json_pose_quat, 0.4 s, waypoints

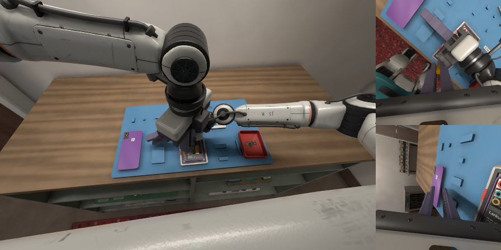R 408 79 54, 5 90 -44, -2 -44 -90, 20. L 329 -30 134, 0 0 -100, 76 -65 0, 10. Base. Head -8 54. Camera 142 -10 494, 58 -8 -81, -13 -99 0
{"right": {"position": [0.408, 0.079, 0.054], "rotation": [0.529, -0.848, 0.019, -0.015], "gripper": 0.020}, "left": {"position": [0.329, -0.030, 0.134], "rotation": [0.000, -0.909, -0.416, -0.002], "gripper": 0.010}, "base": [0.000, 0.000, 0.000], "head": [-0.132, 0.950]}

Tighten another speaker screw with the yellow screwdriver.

{"left": {"position": [0.329, -0.030, 0.129], "rotation": [-0.002, -0.888, -0.460, -0.001], "gripper": 0.000}, "head": [-0.134, 0.949]}
